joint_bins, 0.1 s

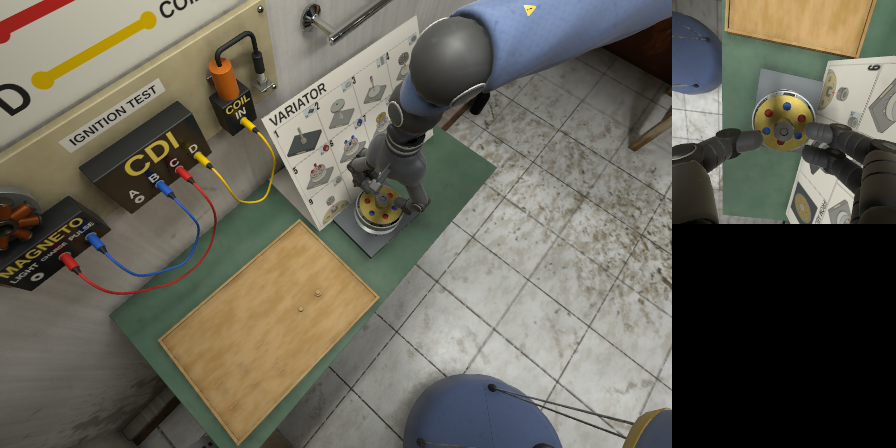R joints 115 35 -117 105 -73 16 156, 761 -196 123, 0 0 -100, 100 2 0, 46, tips 0 -36 159, 15 33 160, -15 33 160. Torso joints 579. Base. Camera 643 140 750, 22 -32 -92, -77 -64 4

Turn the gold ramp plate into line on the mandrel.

128 128 128 128 128 128 128 76 128 127 129 128 128 128 128 128 128 128 128 128 128
